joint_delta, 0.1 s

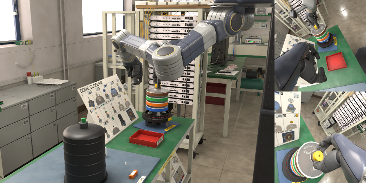R joints 26 64 -95 94 33 -108 121, 480 -140 246, 0 0 -100, 57 -82 0, 35, tips 15 22 125, 24 72 125, 6 72 125, -10 40 67, -22 39 60. L joints 59 66 -81 91 98 -79 -47, 441 177 314, -14 -3 -99, -23 97 0, 14, tips 16 -26 107, 17 -67 108, 6 -44 71, -10 -40 63, -21 -39 57. Torso joints 771. Base. Camera -111 1341 611, 42 -87 -25, -90 -44 0

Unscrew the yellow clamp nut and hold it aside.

R500500500500500500500491t500506500i500496500m500496500r500500500l500500500 L500500500500500500500515t500510500i499490499m500500503r500500501l500500501 B500500500
